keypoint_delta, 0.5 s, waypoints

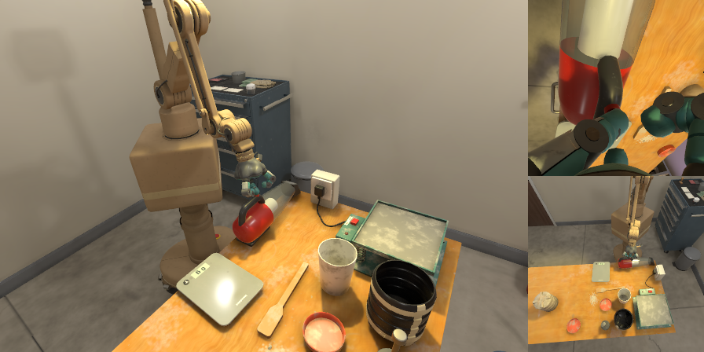R -65 558 823, 21 95 -24, 63 -32 -71, 27, tips 0 1 112, 30 17 96, -30 17 96. Camera 721, -4 52 86, 100 7 0

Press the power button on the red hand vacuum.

R560474490503502500511496497t500495504i500500501m500500501
